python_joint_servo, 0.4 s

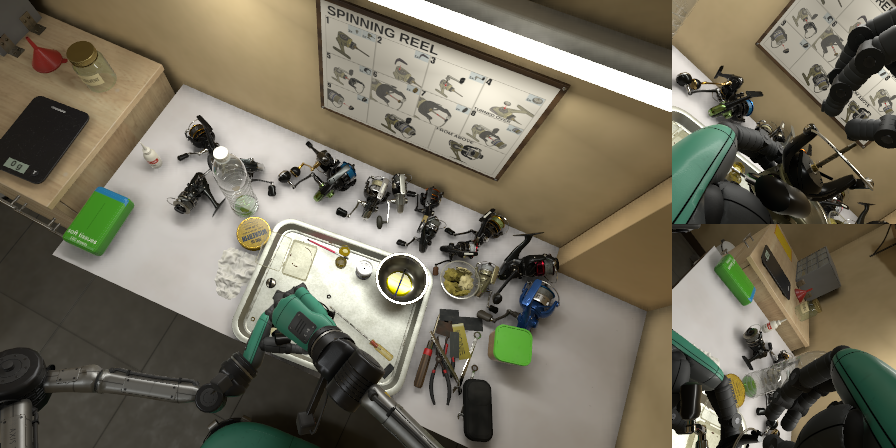R joints 134 40 -114 114 96 -26 -8, 508 32 265, 42 14 -90, 16 96 22, 9, tips 15 34 124, 24 59 125, 6 59 125, -10 39 63, -21 39 58. L joints 65 54 -88 131 151 55 -3, 502 12 174, 50 -85 -16, -87 -50 -2, 84, tips 15 6 125, 23 -91 126, 6 -97 126, -10 -43 56, -22 -42 51. Torso joints 198. Base. Camera 399 -78 1039, 34 12 -93, 35 -94 0
right.servo_j([2.333, 0.689, -1.989, 1.989, 1.683, -0.456, -0.140])
right.gripper.move(0.009)
right.move_thumb(0.015, 0.034, 0.124)
right.move_index(0.024, 0.059, 0.125)
right.move_middle(0.006, 0.059, 0.125)
right.move_ring(-0.010, 0.039, 0.063)
right.move_little(-0.021, 0.039, 0.058)
left.servo_j([1.140, 0.942, -1.536, 2.280, 2.628, 0.963, -0.052])
left.gripper.move(0.084)
left.move_thumb(0.015, 0.006, 0.125)
left.move_index(0.023, -0.091, 0.126)
left.move_middle(0.006, -0.097, 0.126)
left.move_ring(-0.010, -0.043, 0.056)
left.move_little(-0.022, -0.042, 0.051)
torso.move(0.198)
base.move(0.000, 0.000, 0.000)

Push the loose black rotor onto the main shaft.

right.servo_j([2.385, 0.721, -1.953, 2.013, 1.767, -0.515, -0.172])
right.move_thumb(0.016, 0.034, 0.124)
right.move_ring(-0.010, 0.040, 0.065)
right.move_little(-0.021, 0.039, 0.059)
left.servo_j([1.137, 0.940, -1.537, 2.275, 2.625, 0.961, -0.049])
left.gripper.move(0.069)
left.move_thumb(0.017, -0.028, 0.127)
left.move_index(0.023, -0.075, 0.126)
left.move_middle(0.006, -0.081, 0.126)
left.move_ring(-0.011, -0.042, 0.056)
torso.move(0.200)
